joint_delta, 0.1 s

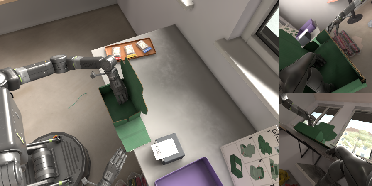R joints -3 29 5 101 133 -38 -102, 482 -247 686, 68 52 -52, 42 31 85, 96, tips 15 -12 123, 21 106 124, 4 107 125, -12 107 122, -27 102 104. L joints 79 21 -53 69 86 -81 -49, 601 58 777, 1 -1 -100, -6 100 -1, 68, tips 15 -4 124, 20 -89 125, 5 -85 125, -12 -87 121, -27 -89 109. Torso joints 147. Base. Camera 480 -507 1817, 21 45 -87, 92 -40 1

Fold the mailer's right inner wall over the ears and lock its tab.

R531492482500481536515500t500500500i500500500m500500500r500500500l499502499 L485501496494497507487485t500488500i500505500m500501500r500500500l500500500 T499 B500500500
